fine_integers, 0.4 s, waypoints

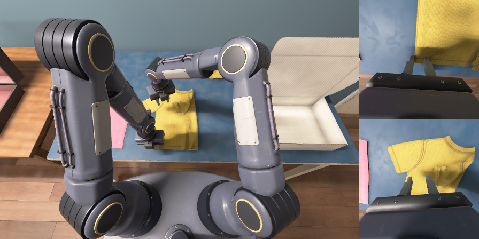R 513 80 80, 11 2 -99, 37 -93 3, 36. L 313 112 14, 0 -6 -100, -1 -100 6, 26. Base. Head 0 60. Camera 39 1 735, 49 0 -87, 0 -100 0
51321,7979,7973,30733,5934,1780,3604,31275,11228,1404,30773,-212,-59,2598,0,0,0,-6,10512

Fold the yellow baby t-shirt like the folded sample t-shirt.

53514,13121,6755,30345,7485,2686,3604,31253,11226,1159,30760,-211,-72,2609,22,-9,-4,-12,10511
